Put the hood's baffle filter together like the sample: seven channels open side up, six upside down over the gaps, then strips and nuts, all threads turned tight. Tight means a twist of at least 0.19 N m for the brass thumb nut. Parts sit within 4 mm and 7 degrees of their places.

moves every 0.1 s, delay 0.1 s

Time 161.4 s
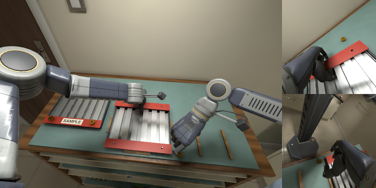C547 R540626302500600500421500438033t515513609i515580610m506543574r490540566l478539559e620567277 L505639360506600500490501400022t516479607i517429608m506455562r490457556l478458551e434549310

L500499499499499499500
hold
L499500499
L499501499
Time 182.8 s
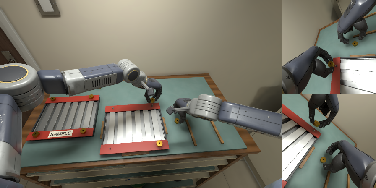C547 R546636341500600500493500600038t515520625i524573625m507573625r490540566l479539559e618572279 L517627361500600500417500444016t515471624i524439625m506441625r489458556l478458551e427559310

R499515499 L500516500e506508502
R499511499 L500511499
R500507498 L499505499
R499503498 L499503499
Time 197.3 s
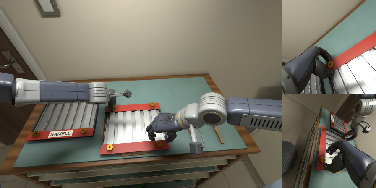C547 R520626309500600500404500529038t515520624i524574625m506574625r490540566l479539559e617554281 L467636358500600500507500400038t515481625i524428626m506428625r490458558l478460552e408546299

Lt500508499i500490499l500500502
Lt500502500r500500502l501500502
hold
L500499499r500500502
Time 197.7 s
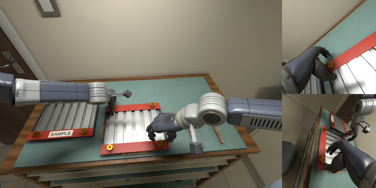C547 R520626309500600500404500529038t515520624i524574625m506574625r490540566l479539559e617554281 L467636358500600500507500400071t515496624i524411625m506411625r490460562l479461557e408546299

L500498499r500500502l500500502
L500495499
L500491499r500500502
L500488498l500500501
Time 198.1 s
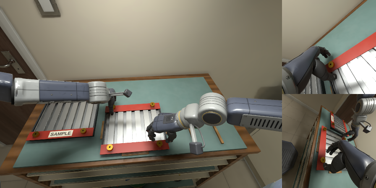C547 R520626309500600500404500529038t515520624i524574625m506574625r490540566l479539559e617554281 L467635358500600500507500400071t515496625i524410625m506411625r490460565l479461559e408545299

L499487496
L500489491500499500500e500490497
L501494483500498500500e500492497
L501498472500497500500e498495496
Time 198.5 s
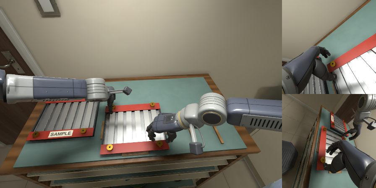C547 R520626309500600500404500529038t515520624i524574625m506574625r490540566l479539559e617554281 L467630355500600500508500400071t515496625i524410625m506411625r491460566l479461560e407542297

L502500462500496500500e496496496
L503499454500496500500e496496496
L503499450500495500500e499498498
L503500448500494501500e503500502
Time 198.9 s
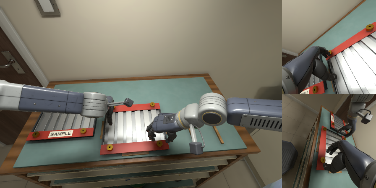C547 R520626309500600500404500529038t515520624i524574625m506574625r490540566l479539559e617554281 L468630338500600500514500401071t515496625i524410625m506411625r491460566l479461560e405539295

L504500448500495501500e506502505
L503500452499495500500e507504506
L502500459499496500500e508505507
L502500469500497500500e509505508
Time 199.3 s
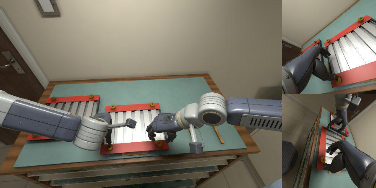C547 R520626309500600500404500529038t515520624i524574625m506574625r490540566l479539559e617554282 L469630317500600500522500402071t515496625i524410625m506411625r491460566l479461560e407540297

L501501480500498501500
L501501489499499501500
L500500495
hold
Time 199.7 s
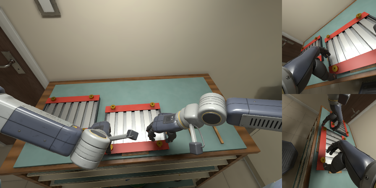C547 R520626309500600500404500529038t515520624i524574625m506574625r490540566l479539559e617554282 L470630310500600500524500403071t515496625i524410625m506411625r490460566l479461560e410542300

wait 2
Lm500501500
Lt500504500i497495501m499513497
Lt500509500i494489500m499534481
Lt500513499i493487499m499540463
